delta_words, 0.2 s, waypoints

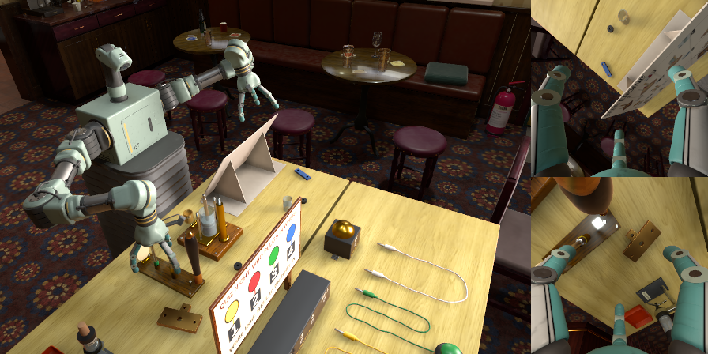R -344 894 813, 8 99 -8, -13 -7 -99, 133, tips 0 -75 147, 64 38 147, -64 37 147. L -53 722 1447, 31 94 -11, -78 19 -59, 142, tips 0 82 147, 71 -41 147, -71 -41 147. Base. Camera 1085, -2 59 81, 100 3 0

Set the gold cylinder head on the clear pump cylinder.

R right 27 down 56 near 58 tipaway 3 cw 5 tipleft 2 close 1t500500500i500500500m500501500 L right 0 tipaway 0 B500500500
